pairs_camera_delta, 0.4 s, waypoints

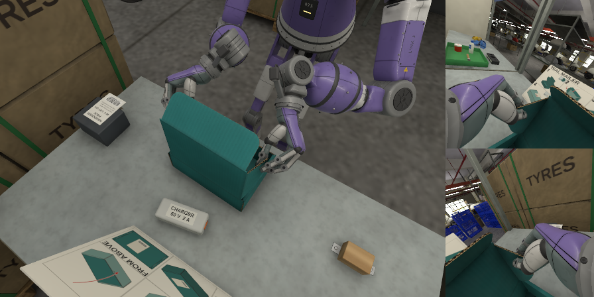R -124 -86 625, -23 97 9, -97 -23 12, 0, tips 17 38 123, 21 52 126, 5 51 124, -11 50 120. L 94 39 554, -65 72 22, -62 -68 40, 0, tips 16 -37 124, 22 -51 126, 5 -51 125, -11 -51 120. Base. Camera 702, 2 -51 -86

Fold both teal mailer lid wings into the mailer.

R: position x=-8 y=-2 z=+1 rotation rx=+0.1 ry=-3.9 rz=-6.4 grip=+9 thumb thumb_x=+0 thumb_y=-6 thumb_z=+0 index index_x=+0 index_y=+7 index_z=-1 middle middle_x=+0 middle_y=+7 middle_z=+0 ring ring_x=+0 ring_y=+9 ring_z=+0 | L: position x=+4 y=+4 z=-2 rotation rx=+0.1 ry=+3.4 rz=+6.2 grip=+9 thumb thumb_x=+0 thumb_y=+5 thumb_z=-1 index index_x=+0 index_y=-9 index_z=+0 middle middle_x=+1 middle_y=-7 middle_z=+0 ring ring_x=+0 ring_y=-7 ring_z=+0 | base forward=+0 left=+0 turn_left=+0.0
